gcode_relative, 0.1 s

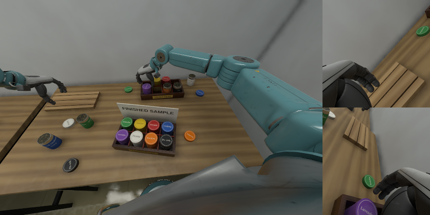R 648 -117 105, 7 0 -100, 69 72 4, 65, tips 15 7 124, 21 87 125, 4 87 125. L 658 316 143, 0 0 -100, -92 38 0, 65, tips 15 -7 125, 22 -87 125, 4 -86 125. Base. Head -20 51. Camera 140 -26 516, 58 -22 -78, -35 -94 0

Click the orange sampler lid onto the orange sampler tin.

T1 G91 G1 X-17.0 Y-6.8 Z10.7 A0.1 B0.0 C2.5 S68.2
T2 G91 G1 X0.0 Y0.0 Z0.0 A0.0 B0.0 C0.0 S64.7
